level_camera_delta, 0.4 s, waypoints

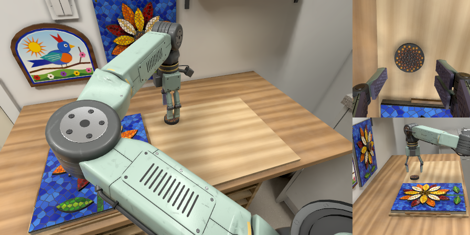R -23 407 536, 0 100 0, 38 0 -93, 73. Base. Camera 485, 0 65 76, 100 -1 0

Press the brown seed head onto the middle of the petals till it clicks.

R509516505501499500500 B500500500
